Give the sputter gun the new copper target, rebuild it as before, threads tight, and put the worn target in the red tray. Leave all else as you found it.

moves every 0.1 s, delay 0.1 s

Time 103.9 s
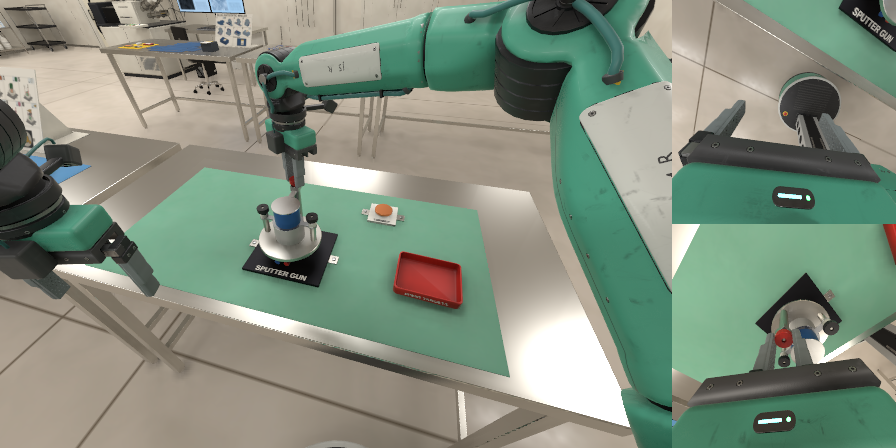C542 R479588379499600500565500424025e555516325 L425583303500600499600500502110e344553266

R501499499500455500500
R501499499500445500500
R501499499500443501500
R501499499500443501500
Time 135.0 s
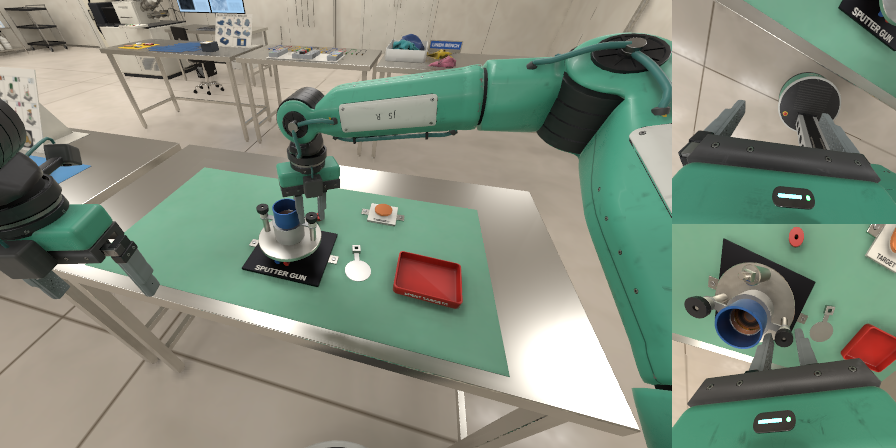C542 R489599360499600500600501508032e576527329 L425583303500600499600500502110e344553267

R501499499500553499500
R501499499500534500500
R501499499500513500500
hold
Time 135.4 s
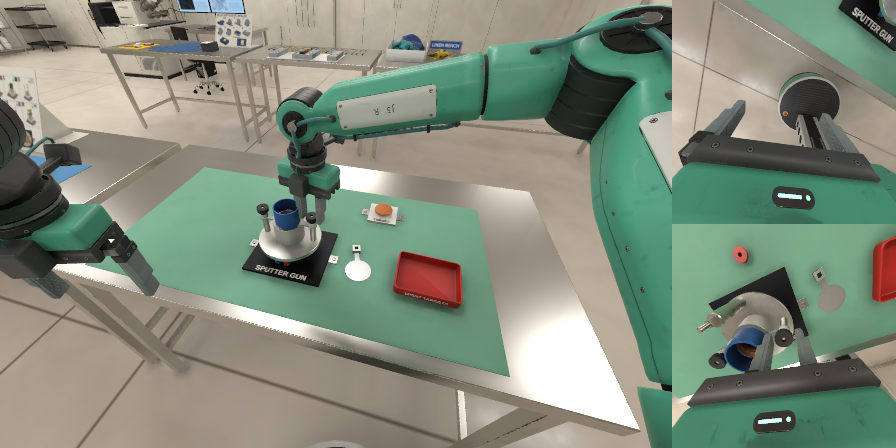C542 R489599360499600500587501450032e575523328 L425583303500600499600500502110e344553267

R501499499500500500468
hold
R501499499
hold
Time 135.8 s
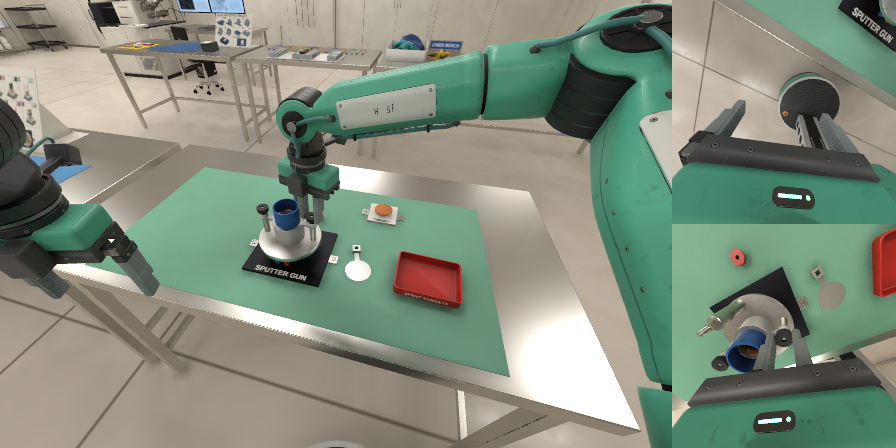C542 R489599360499600500586501448024e575523328 L425583303500600499600500502110e344553266

R501499499500496500500
R501499499500476500500e500505502
R501499499500455501500
R501499499500445501500
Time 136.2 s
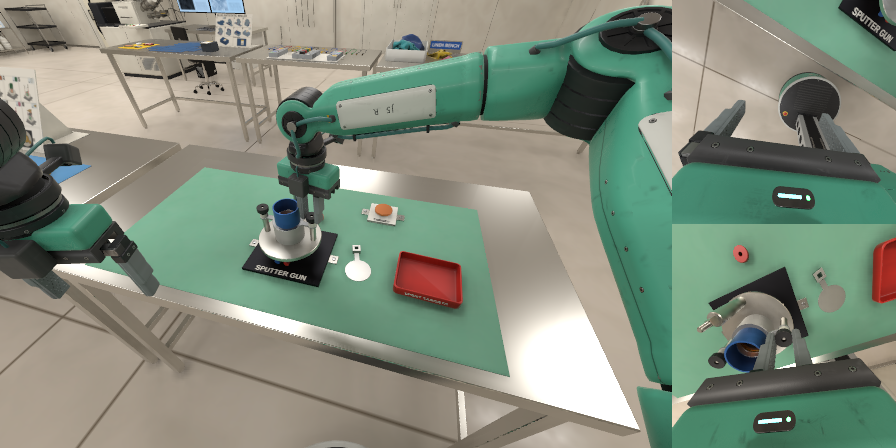C542 R489599360500600500595500470024e575525328 L425582303500600499600500502110e344553267

R501499499500444501500
R501499499500443501500
R501499499500443501500e502513505
R501499499500443501500
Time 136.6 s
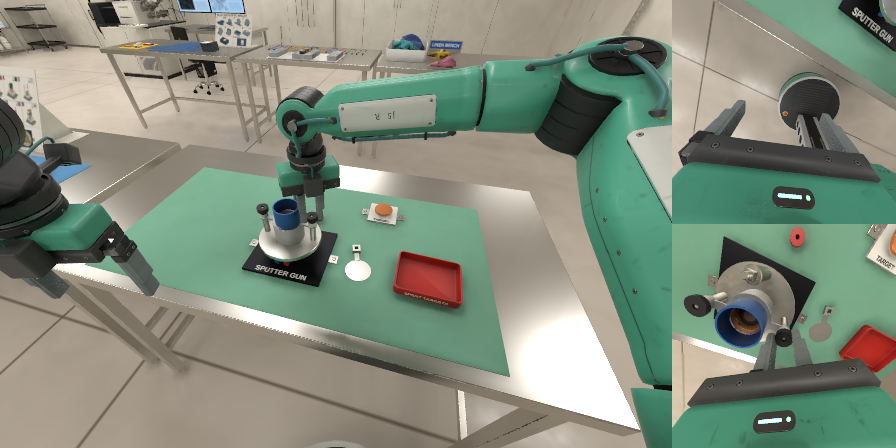C542 R489599360500600500587500550024e577531331 L425582303500600499600500502110e344553266

R501499499500443501500
R501499498500443501500
R501499498499443501500
R501499498499443501500e500511503
